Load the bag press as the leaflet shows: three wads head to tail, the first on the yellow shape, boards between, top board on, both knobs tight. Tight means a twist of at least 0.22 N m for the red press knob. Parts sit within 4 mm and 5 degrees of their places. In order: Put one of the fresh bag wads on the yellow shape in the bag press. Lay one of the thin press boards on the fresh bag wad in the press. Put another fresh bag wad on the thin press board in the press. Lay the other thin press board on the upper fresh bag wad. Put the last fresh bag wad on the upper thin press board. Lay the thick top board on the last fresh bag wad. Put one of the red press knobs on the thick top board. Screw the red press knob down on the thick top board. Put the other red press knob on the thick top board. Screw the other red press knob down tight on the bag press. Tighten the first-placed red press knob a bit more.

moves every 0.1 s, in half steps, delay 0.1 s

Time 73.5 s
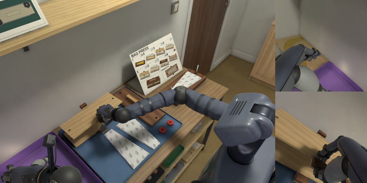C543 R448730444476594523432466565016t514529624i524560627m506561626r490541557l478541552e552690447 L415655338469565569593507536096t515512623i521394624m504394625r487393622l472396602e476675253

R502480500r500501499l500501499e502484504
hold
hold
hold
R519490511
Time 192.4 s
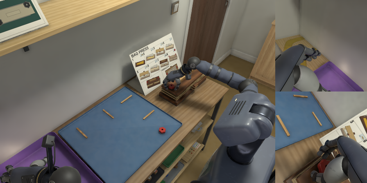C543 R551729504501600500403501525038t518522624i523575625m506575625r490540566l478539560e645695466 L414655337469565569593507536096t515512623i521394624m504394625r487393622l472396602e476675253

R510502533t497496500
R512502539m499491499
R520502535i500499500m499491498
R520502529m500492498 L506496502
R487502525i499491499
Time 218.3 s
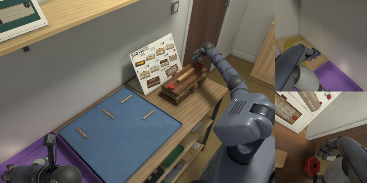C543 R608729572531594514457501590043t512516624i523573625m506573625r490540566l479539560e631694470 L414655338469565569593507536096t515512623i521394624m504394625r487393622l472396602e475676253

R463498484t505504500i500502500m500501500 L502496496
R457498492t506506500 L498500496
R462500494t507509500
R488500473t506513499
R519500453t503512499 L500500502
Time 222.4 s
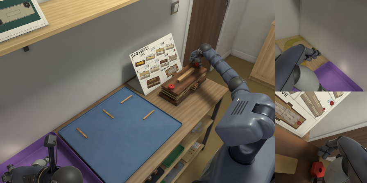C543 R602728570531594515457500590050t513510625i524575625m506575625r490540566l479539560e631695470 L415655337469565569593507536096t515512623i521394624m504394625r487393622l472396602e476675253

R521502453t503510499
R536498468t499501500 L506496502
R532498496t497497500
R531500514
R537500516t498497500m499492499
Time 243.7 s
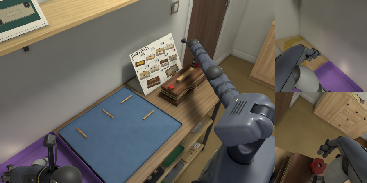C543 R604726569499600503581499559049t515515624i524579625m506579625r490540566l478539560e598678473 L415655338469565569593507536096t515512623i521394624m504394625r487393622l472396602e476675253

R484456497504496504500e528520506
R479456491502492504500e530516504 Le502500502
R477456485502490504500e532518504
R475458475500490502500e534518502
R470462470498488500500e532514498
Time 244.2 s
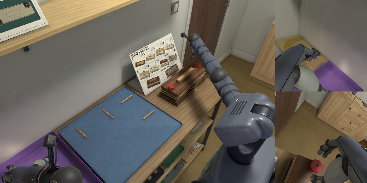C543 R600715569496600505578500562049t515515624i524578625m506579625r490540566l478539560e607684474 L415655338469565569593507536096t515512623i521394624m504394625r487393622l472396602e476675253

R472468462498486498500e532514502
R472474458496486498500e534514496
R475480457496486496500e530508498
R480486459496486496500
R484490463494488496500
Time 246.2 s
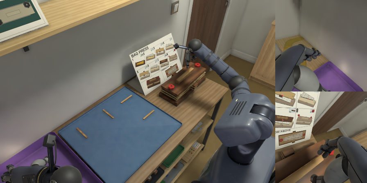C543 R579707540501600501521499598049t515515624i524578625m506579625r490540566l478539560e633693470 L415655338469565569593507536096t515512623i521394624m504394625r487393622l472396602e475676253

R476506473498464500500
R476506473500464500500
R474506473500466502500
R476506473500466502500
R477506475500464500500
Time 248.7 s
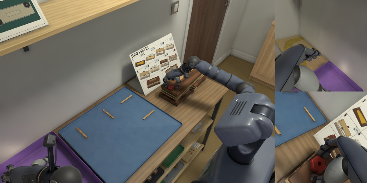C543 R551729509500600499406500535049t515515624i524578625m506579625r490540566l478539560e642699466 L415655338469565569593507536096t515512623i521394624m504394625r487393622l472396602e476675253

hold
Rt500501500
Rt501512499i499494500m500495500r500500499l501501499
Rt500503500i500497500m500497500r501500500l501500500
Rt500511499i500494500m500495500r500500499l500500499
Rt499498500i500501500m500500501r500500501l500500501
Rt499497500i500501500
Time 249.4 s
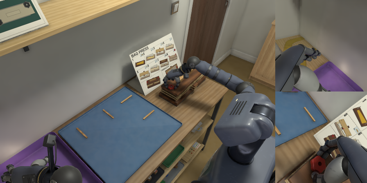C543 R551729509500600499406500535040t516520624i523575625m506576625r490540566l479539559e642699466 L415655338469565569593507536096t515512623i521394624m504394625r487393622l472396602e476675253

R503500488m500501500
R508498463t500498501
R510498463
R512500491m500496499
R513502519t500501500m500493499l500500499
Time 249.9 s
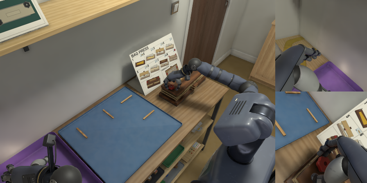C543 R552729504500600500406500535046t515518625i524575625m506581626r490540567l479539560e646697464 L415655338469565569593507536096t515512623i521394624m504394625r487393622l472396602e476675253

R514502533m500491498
R520502535m499489498
R526502531m499489498
R510502527i499493500m499490498 L504498502
R471502526i498489500m500493499
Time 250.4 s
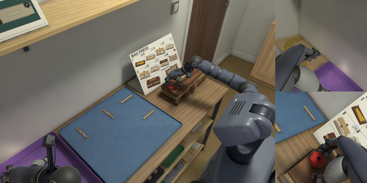C543 R555729511500600499406500535046t515518625i525583626m506575625r490540567l478539559e646697465 L414655338469565569593507536096t515512623i521394624m504394625r487393622l472396602e476675253

R453502515i498489500m500501501 L500500498
R467502492i500497500m500505502
R485500475i500501500m500505501 L500500498
R488498467t504504500i501503500m500503500
R482500465
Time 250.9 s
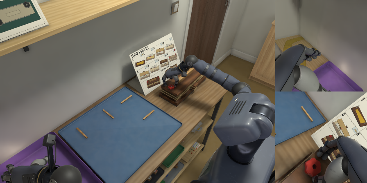C543 R549729512501600500407501536044t510514624i523573626m506574626r490540567l478539559e638701467 L415655338469565569593507535096t515512623i521394624m504394625r487393622l472396602e476676253

R474500469t507508500 L496502498
R487500485t506510499
R523500509t504511499
R539500518t502509499 L502498502
R527498512t499506499
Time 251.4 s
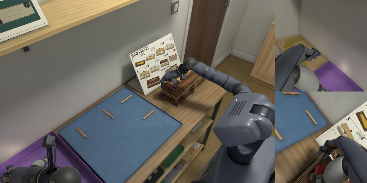C543 R548729507501600499406501535042t519518624i524575626m506575625r490540567l478539559e640701466 L414655337469565569593507536096t515512623i521394624m504394625r487393622l472396602e476676253

Rt497504499
Rt497502499
Rt496501500
R500500502500494500500t496498500i500502500m500502500 L500500500
R500500502500482500500
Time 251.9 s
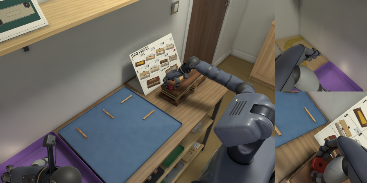C543 R551729508500600499406500535038t517522624i524575626m506575625r490540567l478539559e642700466 L415655337469565569593507536096t515512623i521394624m504394625r487393622l472396602e476675253

R500502502500472502500t497497500
R500502500500468502500t498497500
R500500500500466500500
R500498500500466500500t501498501
R500500500500466500500
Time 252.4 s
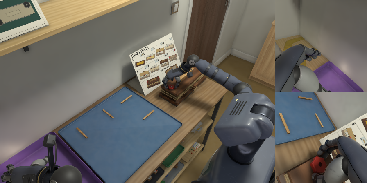C543 R551729509500600500401500511044t513518624i524577626m506577625r490540567l478539559e639701466 L415655338469565569593507536096t515512623i521394624m504394625r487393622l472396602e476675253

R500500502500466500500
R500500500500468500500t501500500
R500500500500474498500
R500500500500482498500
R500500500500492500500
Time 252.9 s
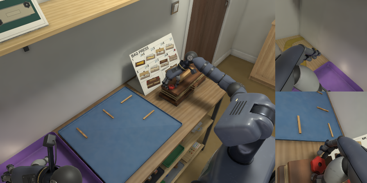C543 R551729509500600500402500480045t515517625i524577626m506577625r490540567l478539559e632703468 L415655338469565569593507536096t515512623i521394624m504394625r487393622l472396602e476675253

hold
hold
Rt500505500i500494500m500495500
hold
Rt500505500i500494500m500495500
Rt500499500i500494500m500495500
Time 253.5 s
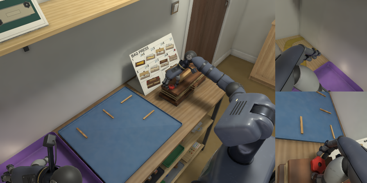C543 R551729509500600500403500477038t515520625i524572626m506573625r490540567l478539559e631703468 L415655338469565569593507536096t515512623i521394624m504394625r487393622l472396602e476675253

Rt500499500i500494500m500495500
Rt500502500i500498500m501500500
Rt501520496i499492498m500494498r500500498l501500499
Rt503537488i498485495m499486494r500500497l501500497
Rt505547480i497478492m499480491
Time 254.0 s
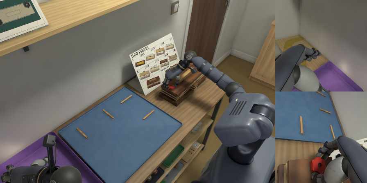C543 R551729509500600500403500477034t515520625i524569626m507570625r490540566l479539559e630703468 L415655338469565569593507536096t515512623i521394624m504394625r487393622l472396602e476675253

Rt505544480i497477491m499479491r500500497l501500497
Rt505545480i496475491m499478491r500500497l501500498
Rl500500498
Rt505545479r500500497l500500498
hold
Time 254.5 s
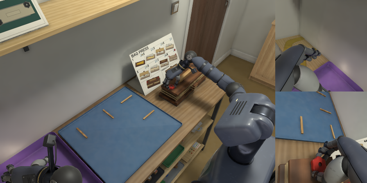C543 R551729509500600500403500477031t515523624i524568625m505569625r490540562l479539555e631703468 L415655338469565569593507536096t515512623i521394624m504394625r487393622l472396602e476675253

Rr500501497l500501498
R500498500500506500500
R500498500500518500500
R498500500500526500500t504545479r500501498l500501499e526490497
R500498500500528500500
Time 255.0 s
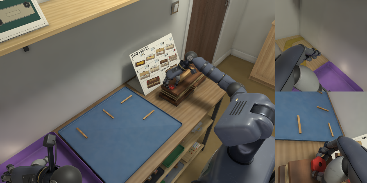C543 R551729509500600499401500483030t516523624i524568626m504569625r490541558l479540553e632703468 L415655338469565569593507536096t515512623i521394624m504394625r487393622l472396602e476675253

R500498500500528500500
R498500500500528500500m501478490r499501499l500501499
R500498500500520500500
R500498502500510500500
hold
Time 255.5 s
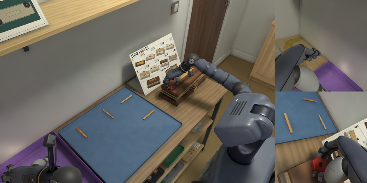C543 R551729509500600499400500507030t514523624i524568625m505569625r490542556l478542551e638700467 L415655338469565569593507536096t515512623i521394624m504394625r487393622l472396602e475676253

hold
R500498500502508500500
R500498500500516500500
R500498502500520500500
R500498502500520500500
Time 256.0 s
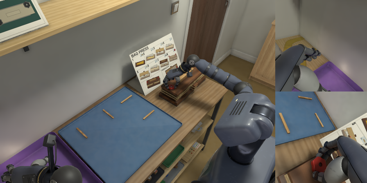C543 R551729509500600499401500517030t514523624i524568625m505569625r490542556l478542551e640700466 L415655338469565569593507536096t515512623i521394624m504394625r487393622l472396602e475676253

R500498500500520500500
R500498500500522500500
R500498502500520500500
R500498500500520500500
R500498500502520500500
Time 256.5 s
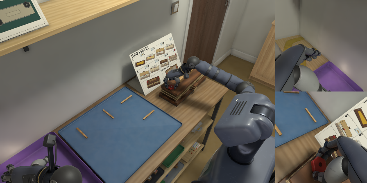C543 R551729509500600499407500536030t514523624i524568625m505569625r490542556l478542551e642699466 L415655338469565569593507536096t515512623i521394624m504394625r487393622l472396602e475676253

R500498500500520500500
R500498500500520500500
R500498500500520500500
R502498500500520500500t507545479r500501499
R502498500500520500500
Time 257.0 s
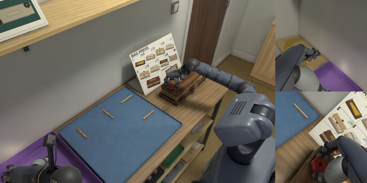C543 R551729509500600499415500553030t513523624i524568625m505569625r490542556l478542551e644698465 L415655338469565569593507536096t515512623i521394624m504394625r487393622l472396602e475676253

R500498500500522500500
R500498500500522500500
R502498500500520500500
R502498500500520500500
R500498500500520498500
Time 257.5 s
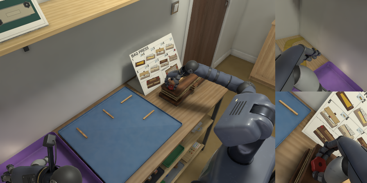C543 R551729509499600499428500569030t514523624i524568626m505569625r490543556l478542551e643699465 L415655338469565569593507536096t515512623i521394624m504394625r487393622l472396602e475676253

R500498500500518498500
R502498500500510500500
hold
R502498500500502500500
hold
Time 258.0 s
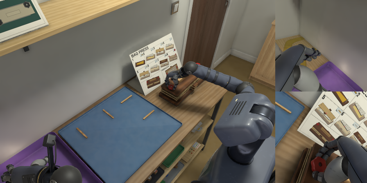C543 R551729509500600499435500576030t514523624i524568626m505569625r490543556l478542551e642699466 L415655338469565569593507536096t515512623i521394624m504394625r487393622l472396602e475676253

hold
R502498500500508500500
R502498500500516500500
R502498500500520500500
R502498500500522500500
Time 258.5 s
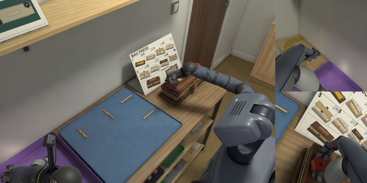C543 R551729509499600499442500582030t514523624i524568626m505569625r490543556l478542551e641700466 L415655338469565569593507536096t515512623i521394624m504394625r487393622l472396602e475676253

R502498498500520500500
R502498498500520498500
R502500500500520498500
R502500500500520500500
R502498498500514500500
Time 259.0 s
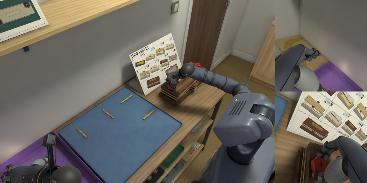C543 R551729509500600500459500591030t515523624i524568626m505569625r490543556l478542551e638702467 L415655338469565569593507536096t515512623i521394624m504394625r487393622l472396602e475676253

R502498498500510500500
R502500498500508500500
R502500498500506500500
R502498498500506500500
R502498498500508498500
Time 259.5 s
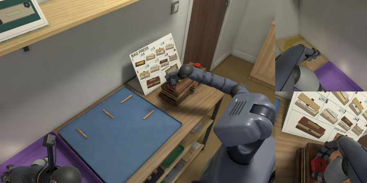C543 R551729509499600500468500595030t515523624i524568626m505569625r490543556l478542551e636703467 L415655338469565569593507536096t515512623i521394624m504394625r487393622l472396602e475676253

R502500498500512498500
R502500498500516500500
R502500498498520500500
R502500498498520500500
R502500498500520500500
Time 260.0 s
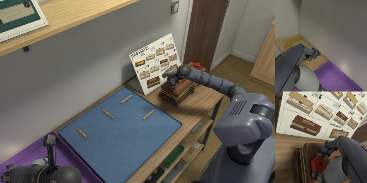C543 R551729509499600500482500598030t515524624i524568626m505569625r490543556l478542551e633704467 L415655338469565569593507536096t515512623i521394624m504394625r487393622l472396602e475676253

R502500498500520500500
R502500498500520498500
R502500498498522498500
R502500498498522500500
R502500498500518500500
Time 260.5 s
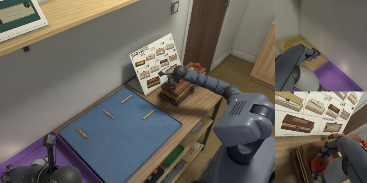C543 R551729509499600500502500600030t515523624i524568626m505569625r490543556l478542551e627706468 L415655338469565569593507536096t515512623i521394624m504394625r487393622l472396602e475676253

R502500498500510500500
hold
hold
R502498500500500500500
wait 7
Rt504533488i497482494m500484493
Rt501510498i499495499m500495499
